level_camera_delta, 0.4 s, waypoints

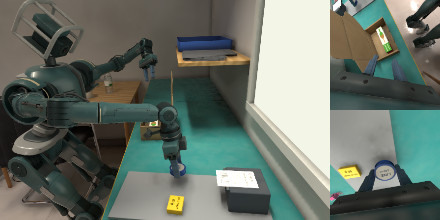R 26 477 666, 16 99 -3, 15 0 99, 55. L -98 297 1274, 9 82 -57, -72 45 53, 40. Base. Camera 539, -1 36 93, 100 4 0

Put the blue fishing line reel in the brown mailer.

R435455639500492500497 L500500500 B500500500
